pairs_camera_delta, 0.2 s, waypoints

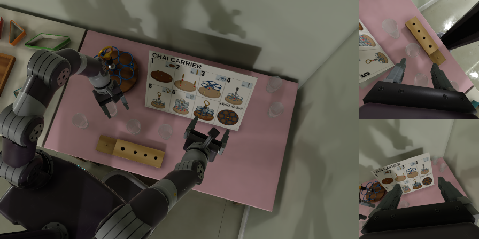R 96 27 1111, 32 -51 80, 91 40 -11, 94. L -241 -37 1377, 22 62 75, -88 45 -12, 65. Base. Camera 1510, 0 -25 -97

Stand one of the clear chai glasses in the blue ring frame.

R: position x=+0 y=+0 z=+0 | L: position x=+23 y=+17 z=+6 rotation rx=-2.3 ry=+0.0 rz=-8.2 | base forward=+0 left=+0 turn_left=+0.0
